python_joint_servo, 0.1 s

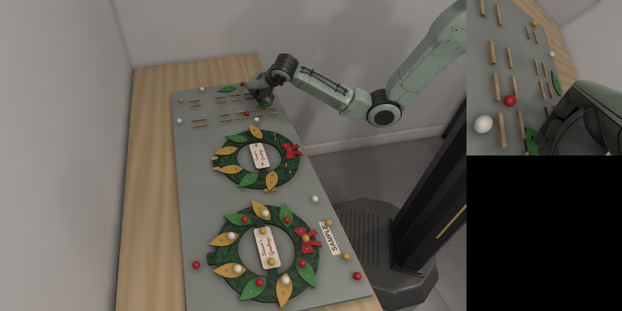R joints -4 13 103 -32 -87 13, 618 -75 905, -14 -33 -93, 92 -39 0, 0, tips 27 53 96, 23 58 149, 8 52 90, -13 48 80. Torso joints 688. Base. Camera 410 901 1636, 23 -65 -72, -95 -30 -3
arm.servo_j([-0.071, 0.223, 1.792, -0.558, -1.525, 0.234])
arm.gripper.move(0.000)
arm.move_thumb(0.027, 0.053, 0.096)
arm.move_index(0.023, 0.058, 0.149)
arm.move_middle(0.008, 0.052, 0.090)
arm.move_ring(-0.013, 0.048, 0.080)
torso.move(0.688)
base.move(0.000, 0.000, 0.000)

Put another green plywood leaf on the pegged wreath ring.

arm.servo_j([-0.079, 0.218, 1.773, -0.569, -1.503, 0.228])
arm.move_thumb(0.028, 0.054, 0.097)
arm.move_index(0.024, 0.058, 0.149)
arm.move_middle(0.008, 0.053, 0.089)
